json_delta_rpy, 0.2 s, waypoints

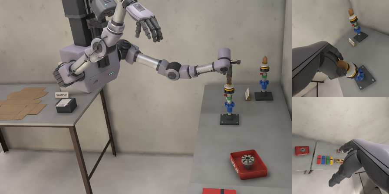R 607 -156 1541, 0 0 -100, 100 0 0, 96, tips 15 -12 123, 26 105 124, 5 106 125, -16 106 122, -40 102 103. L 567 583 1039, 1 0 -100, 40 -92 1, 30, tips 15 -24 124, 23 -70 125, 5 -68 126, -11 -40 66, -27 -38 59. Base. Camera 1480 -1123 1912, -62 65 -44, 76 64 -13

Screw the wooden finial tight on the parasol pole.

{"right": {"position": {"x": 0.1, "y": 0.1, "z": 0.1}}, "left": {"position": {"x": -0.5, "y": -1.3, "z": 1.0}, "rotation": {"roll": 0.2, "pitch": 0.7, "yaw": 9.5}, "grip": 0.27, "thumb": {"thumb_x": 0.0, "thumb_y": 1.0, "thumb_z": 0.0}, "index": {"index_x": 0.0, "index_y": 4.0, "index_z": 0.0}, "middle": {"middle_x": 0.0, "middle_y": 2.8, "middle_z": 0.0}, "ring": {"ring_x": -0.1, "ring_y": 0.0, "ring_z": 0.1}, "little": {"little_x": -0.2, "little_y": 0.5, "little_z": -0.8}}}
